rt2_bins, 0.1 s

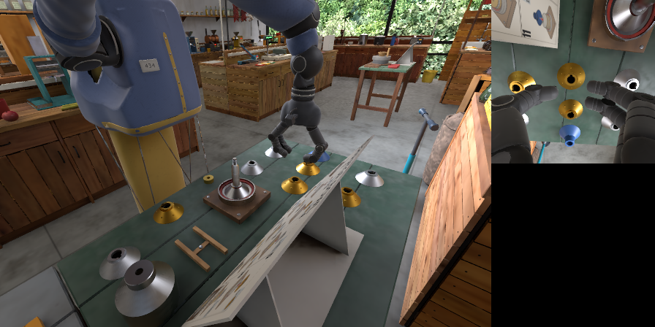R 739 6 117, -2 -1 -100, -100 0 2, 44, tips 0 -36 161, 15 31 160, -15 31 160. Base. Camera 977 -546 452, -53 67 -52, 80 60 -3

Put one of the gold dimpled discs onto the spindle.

0 129 130 117 128 128 129 184 128 130 127 128 127 128 128 126 128 128 128 128
